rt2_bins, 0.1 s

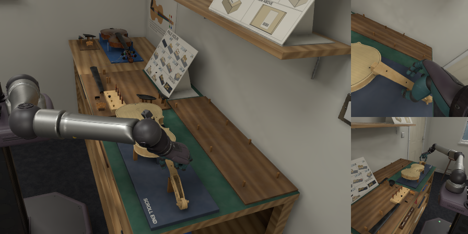R 503 -458 113, 1 28 -96, 100 -4 0, 45, tips 15 17 124, 23 77 125, 7 77 126, -10 40 65, -22 39 60. Base. Camera 169 -1175 775, 36 78 -52, 92 -37 8

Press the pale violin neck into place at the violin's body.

0 127 126 135 128 128 128 135 128 128 128 128 128 128 128 128 128 128 128 128 128 128 128 128 128 128
